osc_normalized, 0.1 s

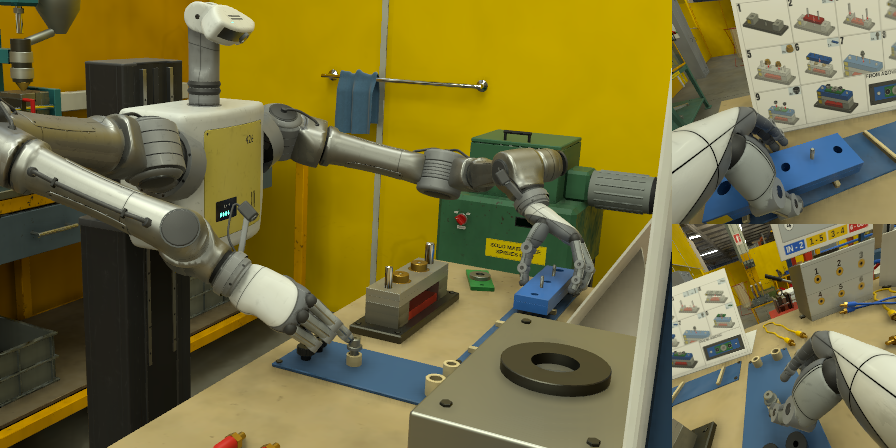R 534 -419 64, 45 64 -62, 82 -57 0, 20, tips 14 25 134, 17 76 136, 7 47 80, -11 43 71. L 748 30 39, -4 -46 -89, -100 8 0, 71, tips 12 -7 134, 25 -95 135, 6 -95 135, -12 -95 131. Base. Camera 963 -1408 484, -39 89 -24, 91 41 3

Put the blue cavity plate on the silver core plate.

[0.000, 0.000, 0.000, 0.000, 0.000, 0.000, 0.61, 0.000, 0.000, 0.000, 0.000, 0.000, 0.000, 0.000, 0.000, 0.000, 0.000, 0.000, 0.000, 0.000, 0.000, 0.000, 0.000, 0.000, 0.000, -0.16, 0.000, -0.019, 0.000, 0.000, 0.025, 0.000, 0.000, 0.025, 0.000, 0.000, 0.019, 0.000, 0.000, 0.000, 0.000]
